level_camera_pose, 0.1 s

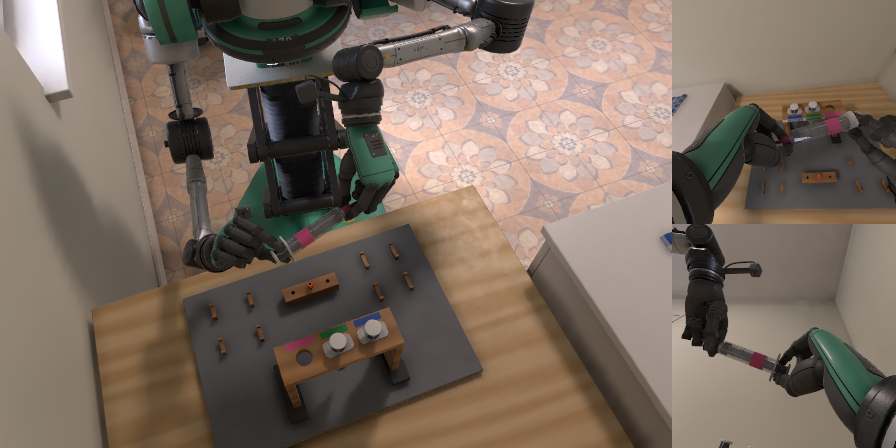R -109 710 381, 86 -19 -48, -17 -98 9, 3, tips 16 35 124, 16 61 125, 7 45 63, -10 43 56, -21 38 54. L -6 707 454, -37 89 -27, -60 -1 80, 0, tips 15 -43 124, 17 -54 125, 7 -43 70, -10 -40 63, -21 -40 56. Base. Camera 1000, -3 85 52, 100 3 0
R473677345586481452483402509003t500500500i500500500m500500500r500500500l500500500 L498677364463589473440499580000t500500500i500500500m500500500r500500500l500500500 B500500500

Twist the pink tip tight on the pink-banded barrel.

R473677345586486451487401505000t504534483i507465482l501500500 L498677364478586454441526576000t501491497i501509497m500500497r500500499l500500498
